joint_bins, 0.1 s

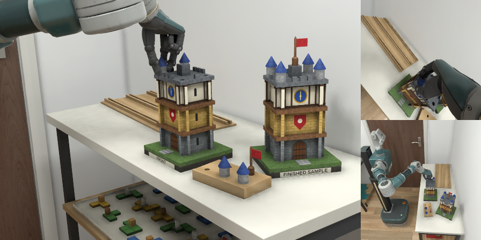R joints 109 60 -101 119 75 -62 47, 520 -135 211, 2 1 -100, 94 33 2, 14, tips 14 31 124, 24 59 125, 6 61 125, -11 43 56, -22 42 51. Torso joints 617. Base. Camera -111 -1160 438, 53 80 -28, 83 -56 -4

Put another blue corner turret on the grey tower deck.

128 128 128 128 128 128 128 45 128 128 128 128 131 128 128 131 128 128 128 128 128 128 128 128 128 128 128
